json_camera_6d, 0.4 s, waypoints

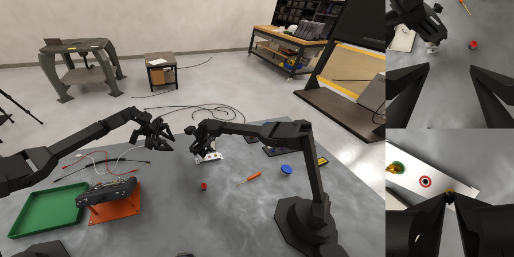R 52 138 810, 1 75 66, -70 48 -53, 9. L -88 66 652, 61 59 52, -1 67 -74, 50. Camera 676, 0 -75 -66
{"right": {"position": [0.052, 0.138, 0.810], "rotation": [0.715, 0.458, -0.528, -0.699, 0.480, -0.530], "gripper": 0.009}, "left": {"position": [-0.088, 0.066, 0.652], "rotation": [0.792, -0.447, -0.416, -0.014, 0.668, -0.744], "gripper": 0.050}}

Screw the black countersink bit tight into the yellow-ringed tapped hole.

{"right": {"position": [0.054, 0.138, 0.811], "rotation": [-0.037, 0.661, -0.749, -0.999, -0.016, 0.035], "gripper": 0.000}, "left": {"position": [-0.088, 0.066, 0.652], "rotation": [0.792, -0.447, -0.416, -0.014, 0.668, -0.744], "gripper": 0.050}}
